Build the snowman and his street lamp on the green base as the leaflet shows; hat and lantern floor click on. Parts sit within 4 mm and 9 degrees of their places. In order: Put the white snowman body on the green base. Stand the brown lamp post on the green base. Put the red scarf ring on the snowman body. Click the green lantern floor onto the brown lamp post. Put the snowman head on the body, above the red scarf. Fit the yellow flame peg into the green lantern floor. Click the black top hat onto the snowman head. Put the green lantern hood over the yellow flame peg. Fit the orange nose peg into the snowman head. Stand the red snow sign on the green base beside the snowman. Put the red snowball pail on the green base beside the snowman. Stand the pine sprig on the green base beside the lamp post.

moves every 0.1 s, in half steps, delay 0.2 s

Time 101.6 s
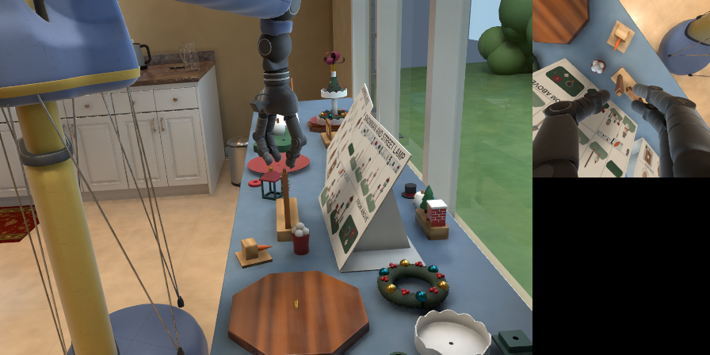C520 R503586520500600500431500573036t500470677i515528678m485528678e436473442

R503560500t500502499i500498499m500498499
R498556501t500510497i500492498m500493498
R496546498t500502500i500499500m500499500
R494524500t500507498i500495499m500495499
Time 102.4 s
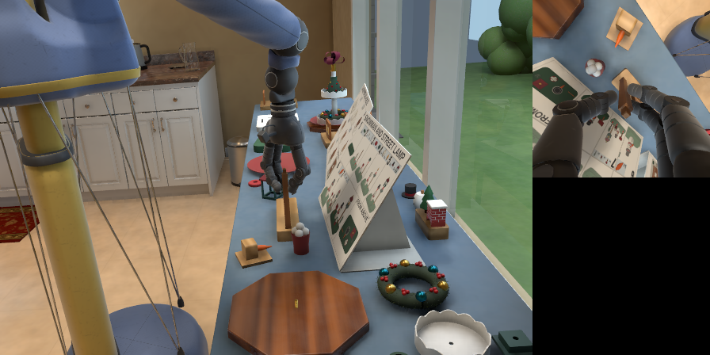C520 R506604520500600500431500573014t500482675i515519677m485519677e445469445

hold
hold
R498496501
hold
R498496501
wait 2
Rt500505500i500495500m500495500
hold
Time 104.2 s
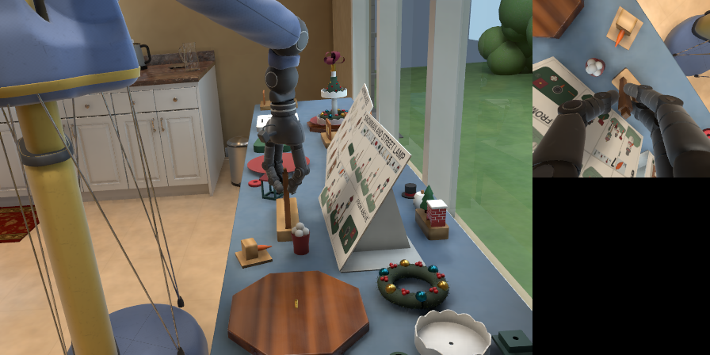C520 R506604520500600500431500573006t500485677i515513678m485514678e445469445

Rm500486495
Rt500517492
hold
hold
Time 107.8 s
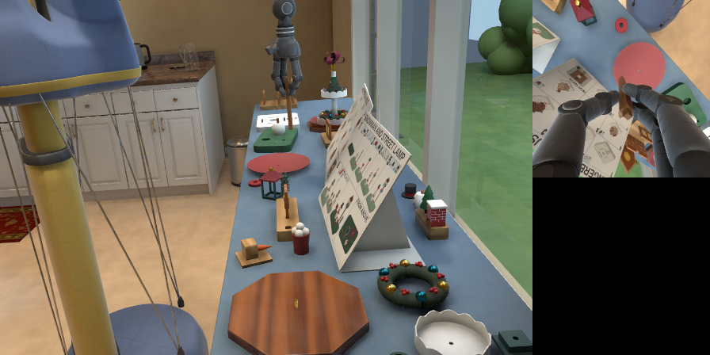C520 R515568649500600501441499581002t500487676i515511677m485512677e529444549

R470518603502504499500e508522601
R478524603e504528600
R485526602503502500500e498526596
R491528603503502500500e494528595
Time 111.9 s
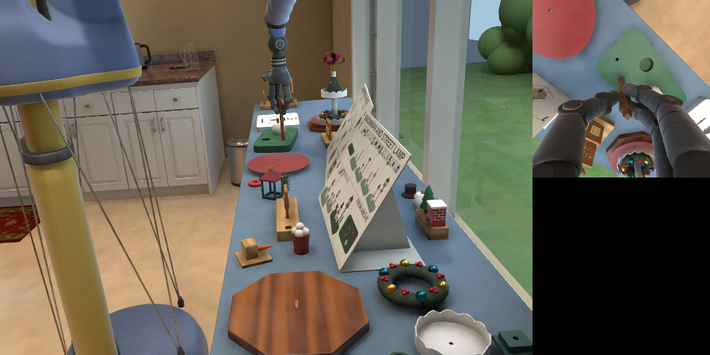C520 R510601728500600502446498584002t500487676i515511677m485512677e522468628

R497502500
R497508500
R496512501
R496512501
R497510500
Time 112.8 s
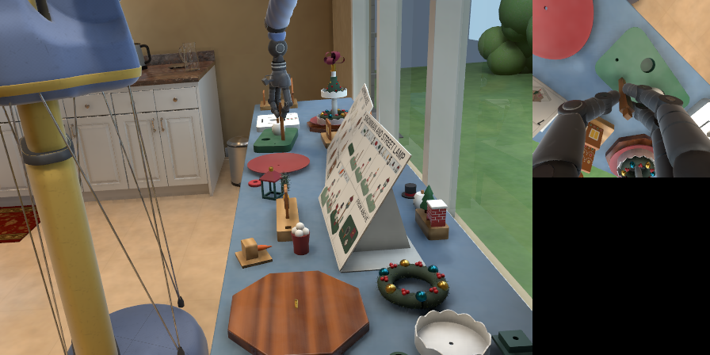C520 R510604728500600502446498584002t500487676i515511677m485512677e522471628

R496500501t500508496i500493497m500493497
Rt500501500i500499500m500499500
Rt500498500i500501500m500501500
Rt500498500i500503500m500503500
Rt500497500i500504500m500504500
Rt500492500i500509500m500509500
Rt500491500i500510500m500509500
Ri500507500m500506500
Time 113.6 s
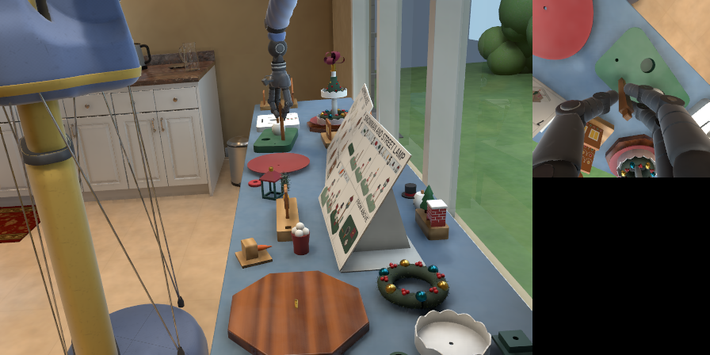C520 R509605728500600502446498584008t500484676i515514677m485515677e522471628

Rm500503501
hold
hold
hold
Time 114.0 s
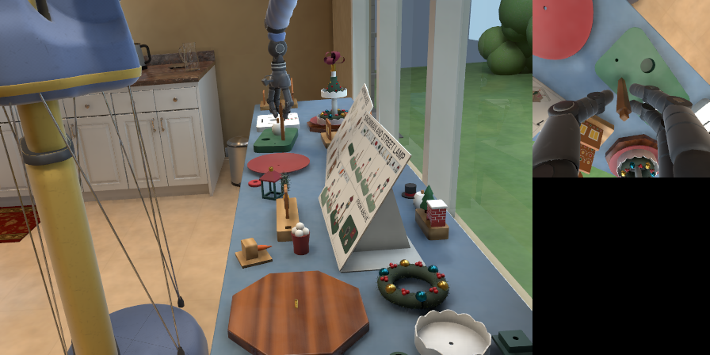C520 R509605728500600502446498584025t500475676i515523678m485523677e522471628

R497486500
R497466500
R498448501i500501501e503470500
R498438501e503460500
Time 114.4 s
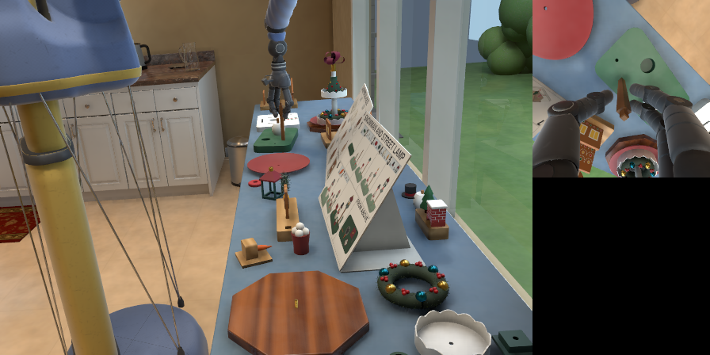C520 R509604727500600503446498584026t500475676i515523678m485524678e522470628

R497442503
R496456501
R496472501
R497488500
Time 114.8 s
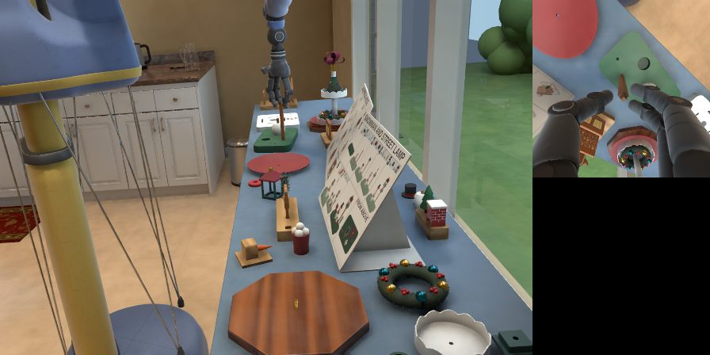C520 R510593727501600503446498584026t500475676i515524678m485524678e523462627

R498496501
hold
hold
hold
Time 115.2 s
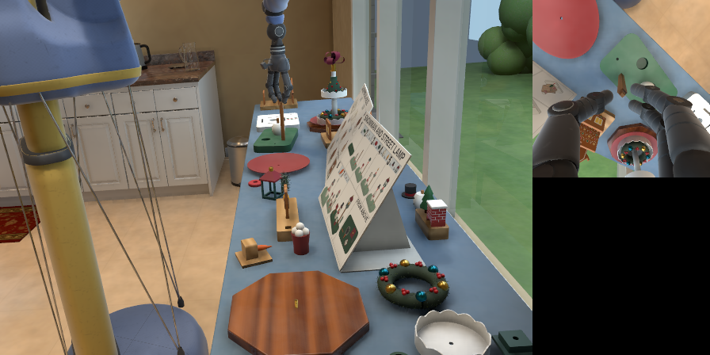C520 R509589727500600503446498584026t500475676i515524678m485524678e523460626

hold
hold
hold
hold
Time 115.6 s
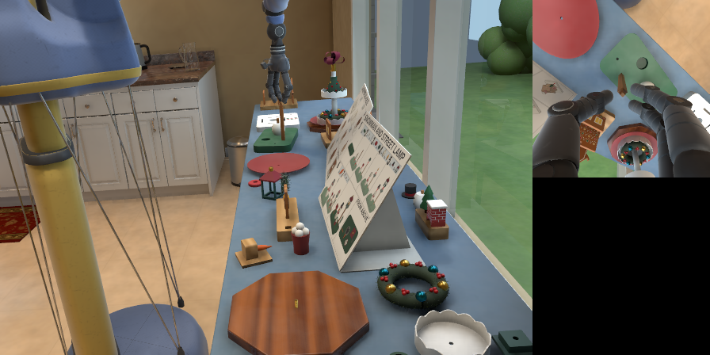C520 R509589728500600503446498584026t500475676i515524678m485524678e523460626

hold
hold
hold
Rt500498501i500501500m500502500
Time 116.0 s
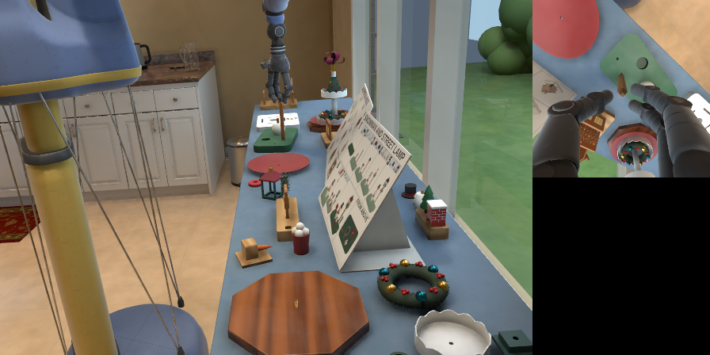C520 R510589728500600502446498584026t500475676i515524678m485524678e523460626

Rt500485505i500514504m500515504
Rt500466507i500534505m500534505
Rt500448503i500554502m500554502
Rt500448496i500553496m500552496
Rm500536494
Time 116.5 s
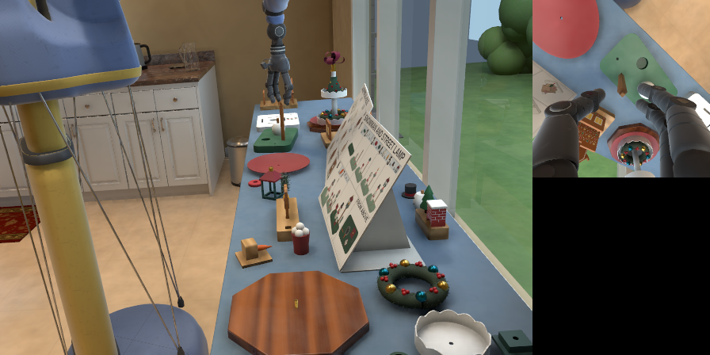C520 R510589728500600502446498584069t500453682i515545683m485545683e523460626

Rt500482494i500517495
hold
Rt500497499
R492498494t500506500i500494500m500494500
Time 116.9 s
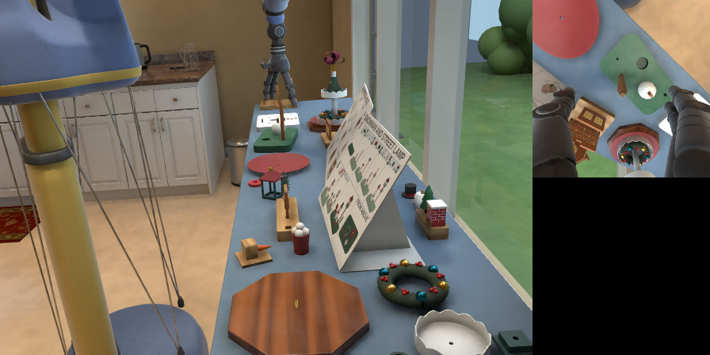C520 R510589728500600503446498584152t500410677i515589679m485589678e523460626

R486498478t500513500i500488500m500488500
R479498463500498500500i500489500m500489500
R473498447500494500500t500510499i500490499m500490499
R468500438498494501500t500507500i500489500m500489500
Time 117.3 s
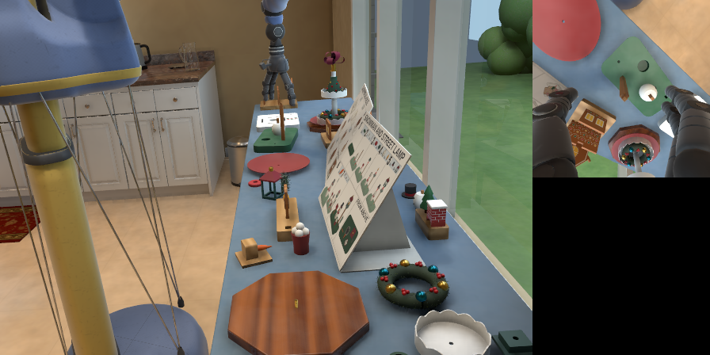C520 R508589724500600503446498584141t500418677i515581679m485581679e524460624

R470504434498494501500t500506500i500489500m500489500
R470506434498492501500t500506500i500488500m500488500e513496454
R471508433497492500500t500506500i500489500m500489500
R473510431497492500500t500507500i500489500m500489500
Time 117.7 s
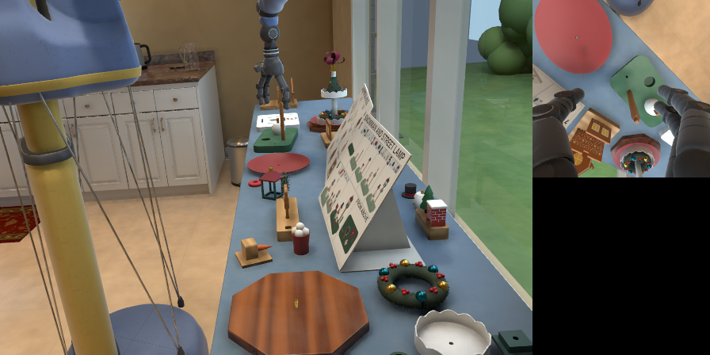C520 R502590710500600502441498581119t500427677i515568678m485568678e527461614

R475514431500492500500t500508500i500488500m500488500
R480516430500492500500t500509500i500488500m500488500
R481518432498490501500t500509500i500488497m500488497
R481520432498490501500t500509500i500488491m500488491e508508448
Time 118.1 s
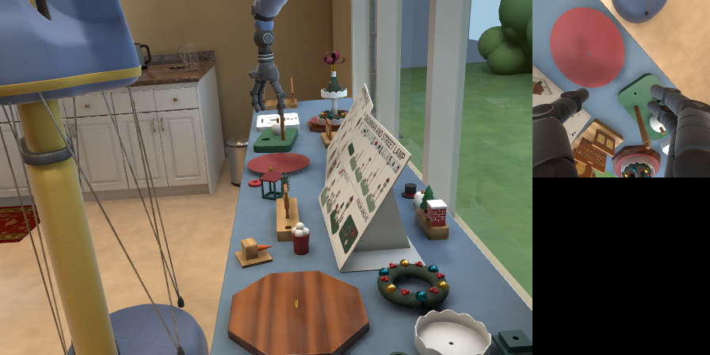C520 R497593695501600502437499577097t500435677i515554678m485555678e530461603

R484522432498490501500t500509500i500495497m500495497e508508448
R484522432497490500500t500509500i500496494m500496494e507512449
R485522434497490500500t500511494e507514447
R484526432498490501500t500508495i500499499m500499499e504518444
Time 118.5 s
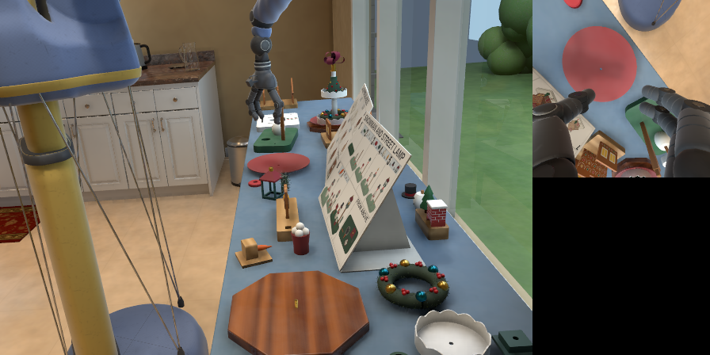C520 R493598679500600502431499572074t500446677i515543673m485543673e532462592

R484526432500490500500t500512499i500492497m500492497e503516442
R487526432500492500500t500503496i500500499m500500499e500516445
R487526432499492498500t500506499i500496499m500496499
R485526434500490500500t500497497i500504500m500504500
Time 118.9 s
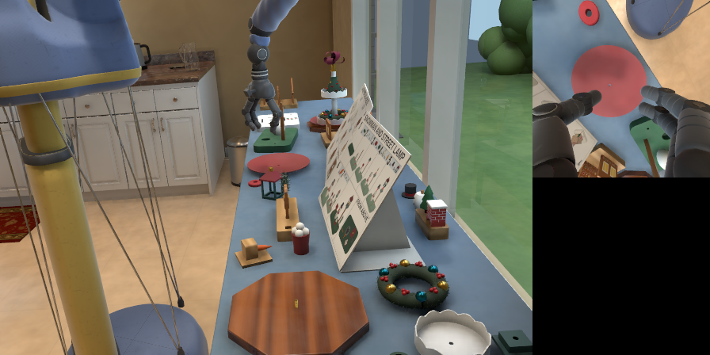C520 R490604664500600501425499567057t500458673i515538669m485538669e532465580

R484528435498490501500t500498497
R484528432498492501500
R484526435499492498500
R482528433499492498500t500500499e494514447
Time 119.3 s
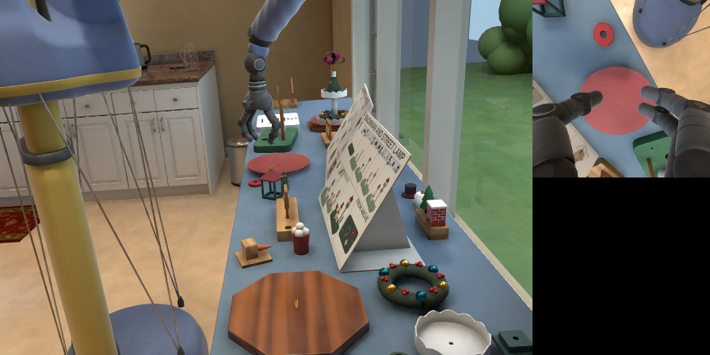C520 R488611649500600501421499561059t500458669i515540669m485540669e532470568

R482528436500492500500e490518443
R481530438500492500500e485544418
R481530438500492500500e478554416
R482532439500494500500
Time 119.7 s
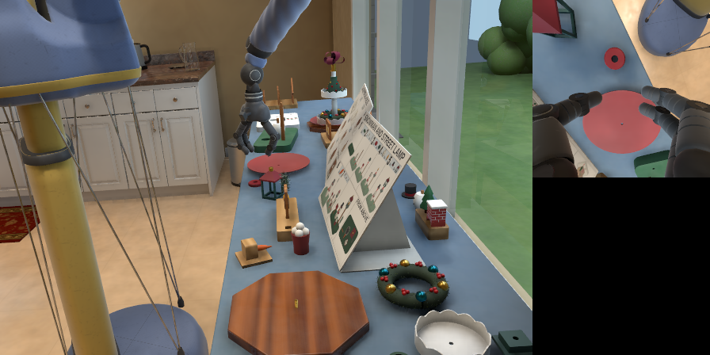C520 R485617634500600500417500556060t500458668i515541669m485541669e531473556

R485534452500496500500
R487532469
R493528485499498498500
R496522495
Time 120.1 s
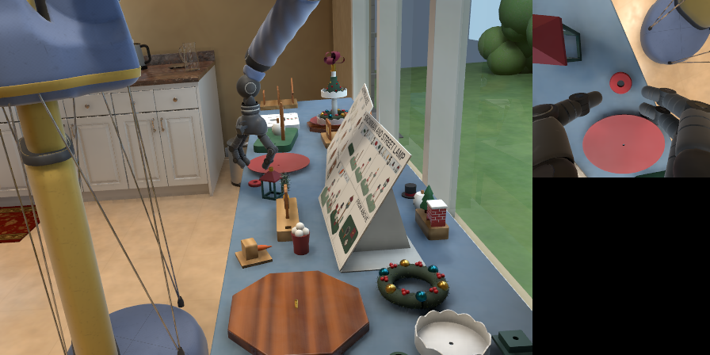C520 R481625622500600500415500553060t500458668i515541669m485541669e527482542

R497510503
R497500503500500500500
hold
hold
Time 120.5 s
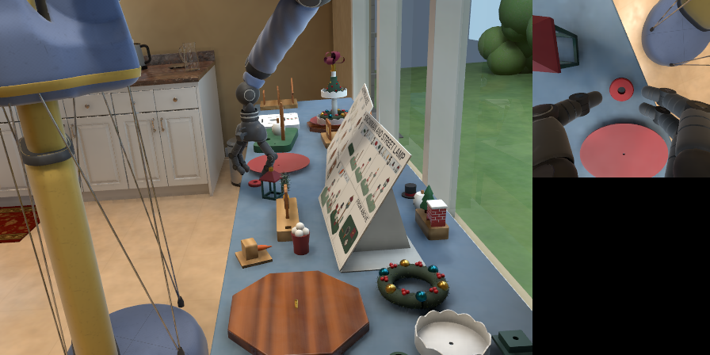C520 R481629621500600500415500552060t500458668i515541669m485541669e526486541

R498526501t500503496i500495493m500495493
R501554502t500505493e495532504
R501560502t500504495i500500501m500500501
R501544504t500506499i500497501m500497501e489538491
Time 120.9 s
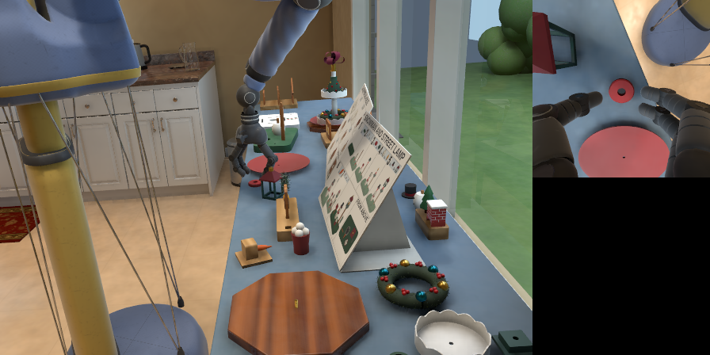C520 R481634621500600500415500552055t500460666i515538666m485538666e526487541

R498524501t500498502i500499498m500499498e488530484
R502514499t500501500i500500499m500499500
Rt500506500i500493497m500493497
Rt500514497i500488495m500488495
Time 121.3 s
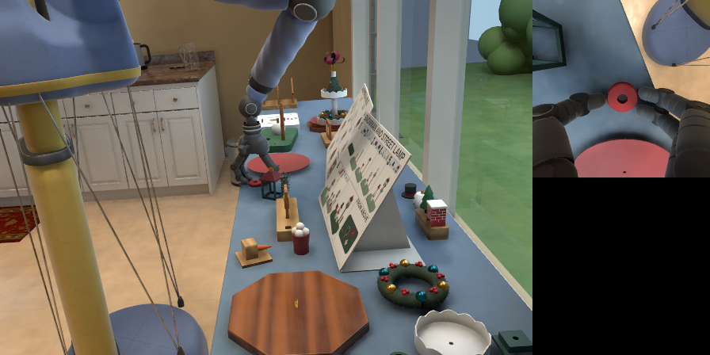C520 R482640622500600500415500552048t500464661i515535663m485535663e525494541

Rt500511497i500490495m500490495
Rt500505498i500493497m500494497
Rt500506498i500492499m500494499
Rt500504499i500493500m500495500
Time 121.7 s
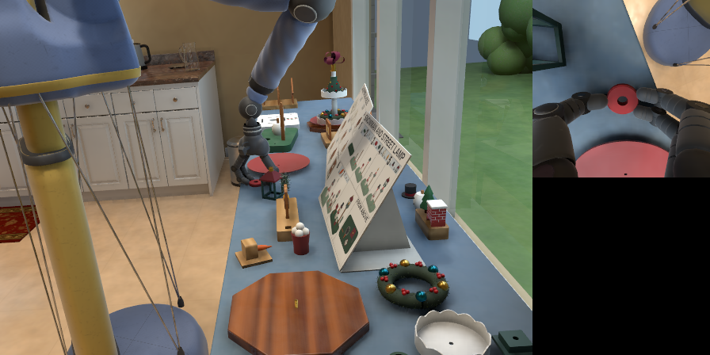C520 R482641622500600500415500552040t500468659i515532660m485530660e525495541

Rt500505499
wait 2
R497496500
R497488500
R497480500
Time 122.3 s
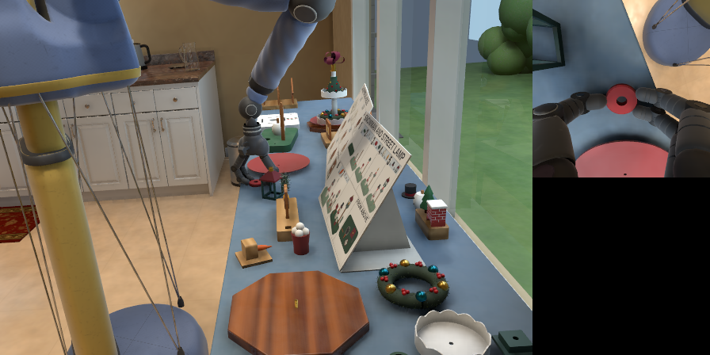C520 R482641622500600500415500552040t500467659i515530660m485529660e525495541

R497474503
R499466508
R504458520
R515452545500502500500
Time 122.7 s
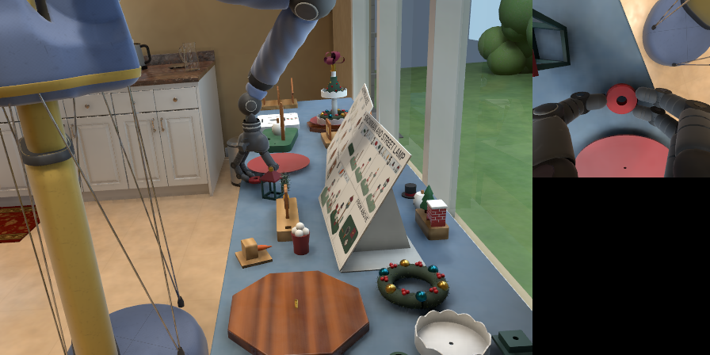C520 R482637622500600500415500552040t500467659i515530661m485529661e525493540

R523450570e519468555
R527452587498502501500e520468575
R527456596498504501500e517474581
R524458595
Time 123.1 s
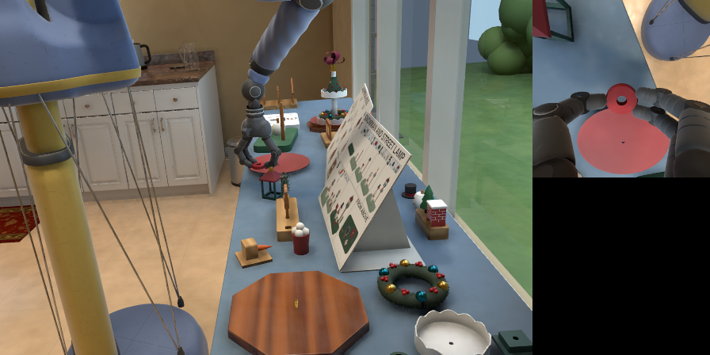C520 R486627633500600500415500553040t500467659i515530661m485529661e528488547

R520458597499504498500
R517456593
R514454596500504500500
R510454594500504500500e503476577
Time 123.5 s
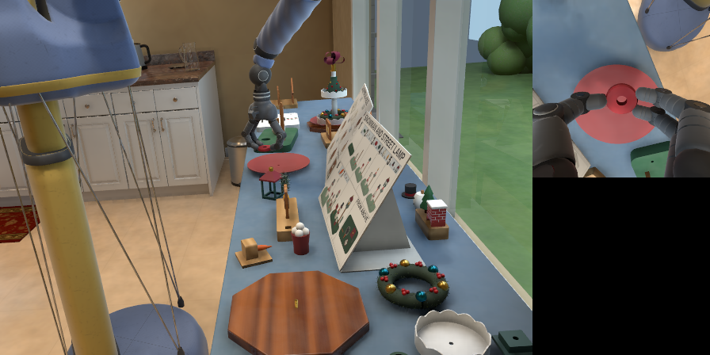C520 R492618655500600500417500556040t500467659i515530661m485529661e531482566

R508450596e501472578
R507446597502504499500e497474576
R503448592500506500500e494474576
R504448594
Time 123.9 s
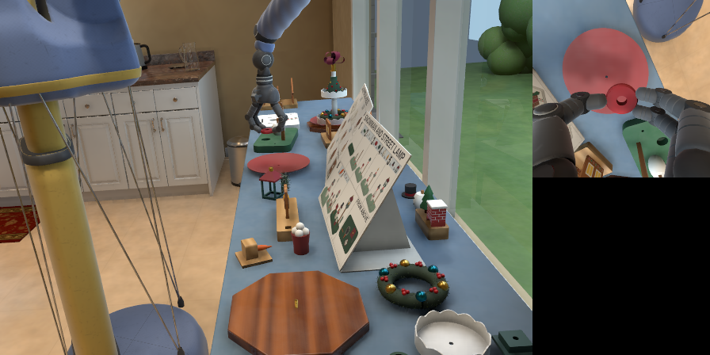C520 R494608676499600500418500557040t500467659i515530661m485529661e532477584

R504450594500504500500
R503450595
R503452595502504499500
R504458597502506499500e481472582
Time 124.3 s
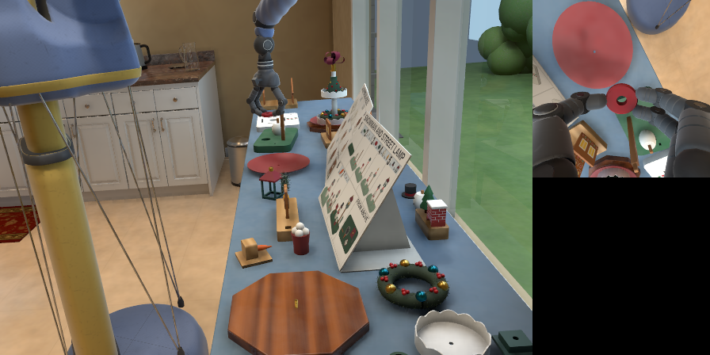C520 R496597697499600499420499560040t500467659i515530661m485529661e530471601

R508462601500504500500e473444594
R512466603500504500500e469452593
R515474603e465482585
R515492600502504499500e464506584
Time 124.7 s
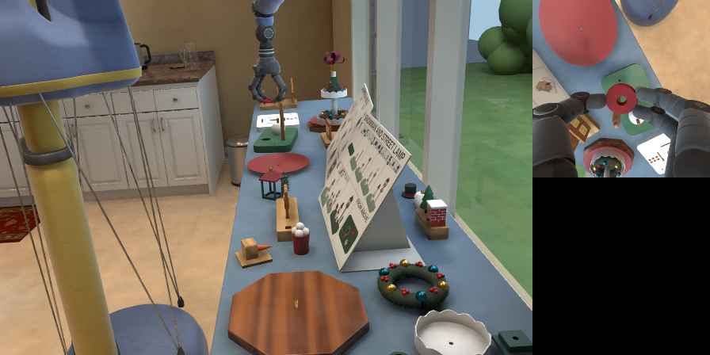C520 R498588718499600499422499563040t500467659i515530661m485529661e525463620

R518502601
R520524594502502499500
R517556581502502499500
R514574559502504499500
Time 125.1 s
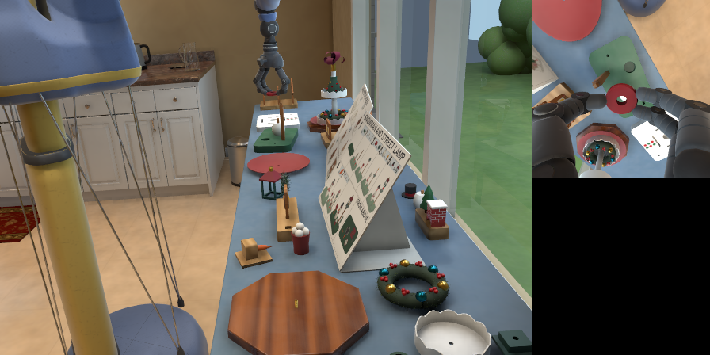C520 R502587741498600499424499565040t500467659i515530661m485529661e517460639

R507588536
R503578513e478552527
R500558503
R497528497i500494498m500497500
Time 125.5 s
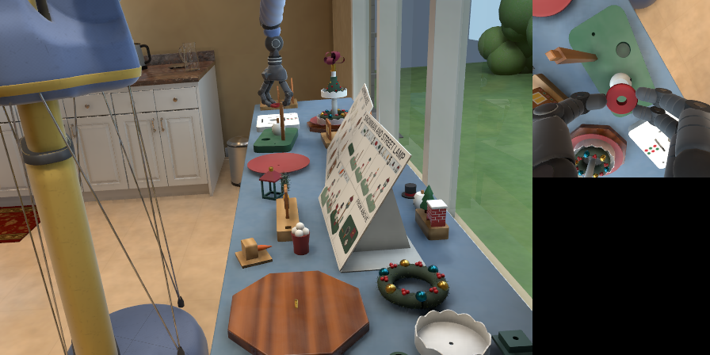C520 R505604753498600499425499566040t500467659i515530661m485529661e509473653

hold
hold
hold
R500506503504502499500
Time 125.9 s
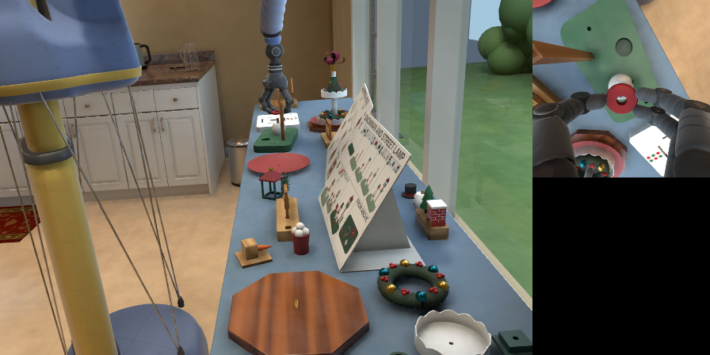C520 R505610752498600499425499566040t500467659i515530661m485529661e507477654

R503514503509502498500
R500516500
R497512500
R497510500
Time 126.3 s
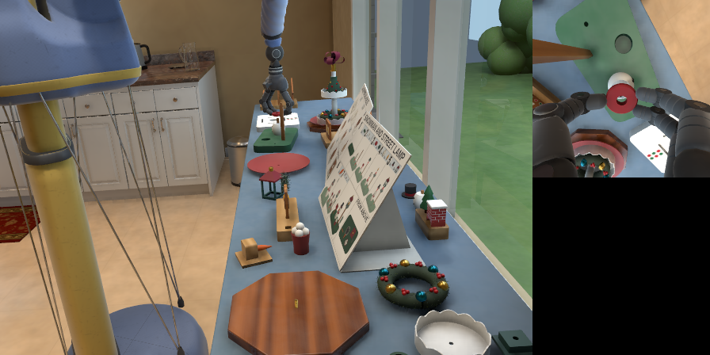C520 R506612753499600502426498567040t500467660i515530661m485529661e509478652

R497508500
R497506500
R497506500
R497510500
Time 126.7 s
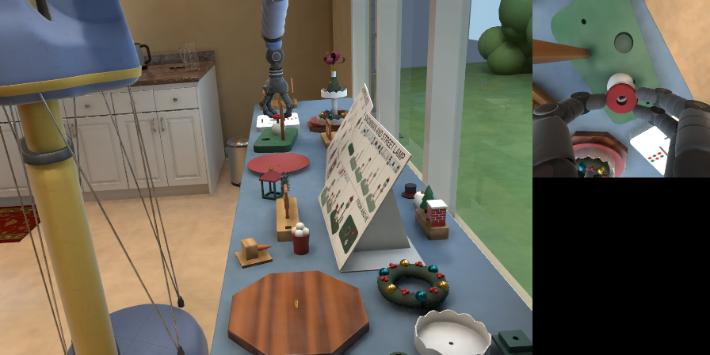C520 R506615753499600503425497567040t500467660i515530661m485529661e508480652

R497512500
R498512501
R498514501
R496514501
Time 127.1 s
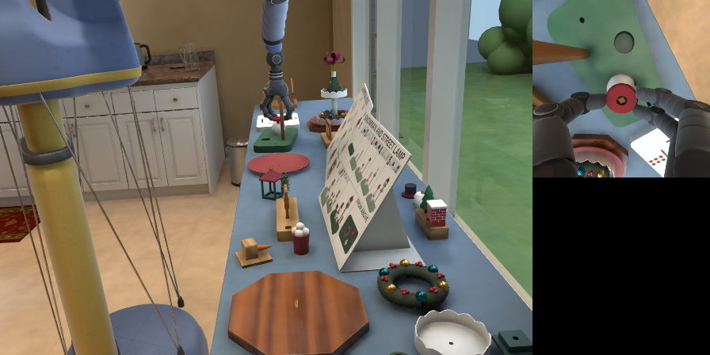C520 R506617753499600503426497567040t500467660i515530661m485529661e508482652

R496512501
R497506500
R497502500
hold
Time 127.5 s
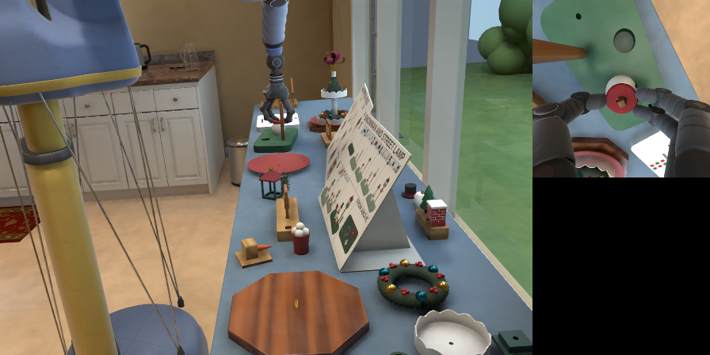C520 R506620753499600503426497567040t500467659i515530661m485529661e507484653

R497500500
Rt500504499i500496499m500497499
Rt500501500i500498500m500499500
Rt500499500i500501500m500501500
Rt500498500i500502500m500502500
Rt500497500i500503500m500504500
Rt500496502i500504500m500505500
Rt500494506i500507505m500509505
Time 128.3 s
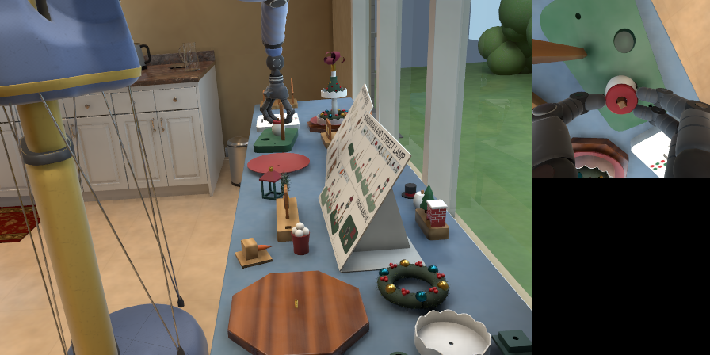C520 R506621753499600503426497567044t500465659i515532661m485530661e507485653

Rt500496505m500507505
Ri500503504m500504504
hold
hold
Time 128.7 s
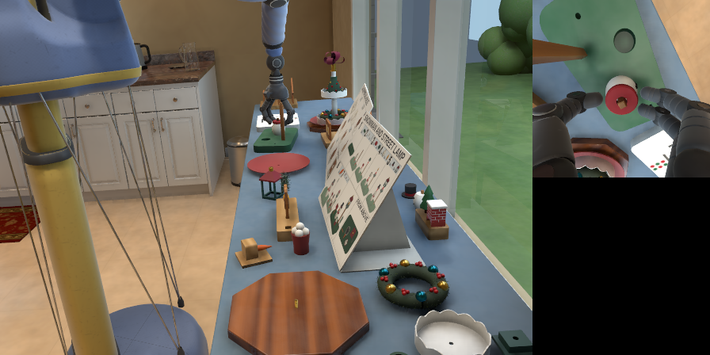C520 R506621753499600503426497567057t500459664i515539666m485539666e507485653

Rt500501499
hold
hold
R497492500t500499500
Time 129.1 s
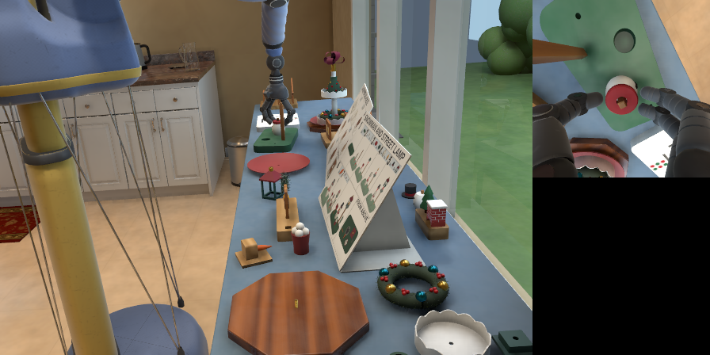C520 R506621753499600503426497567056t500461664i515539666m485539666e507485653

R497470500
R498446501
R496440501
R497450500e503466503
R497470500e500480506
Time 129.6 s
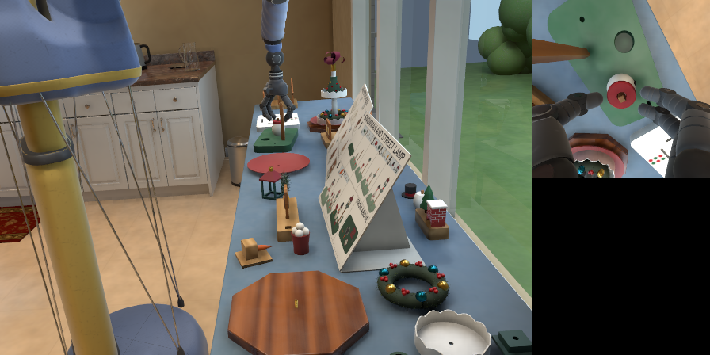C520 R506615753499600504425497567057t500460664i515539666m485539666e509481652

hold
hold
hold
Rt500500501
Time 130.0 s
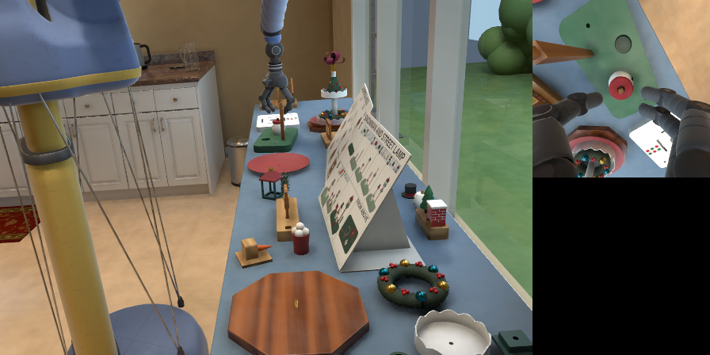C520 R506608753499600503426497567057t500460664i515539666m485539666e510476651

Rt500493506i500507505m500506505
Rt500477513i500523512m500523512
Rt500463513i500539513m500539513
Rt500460507i500537508m500537508
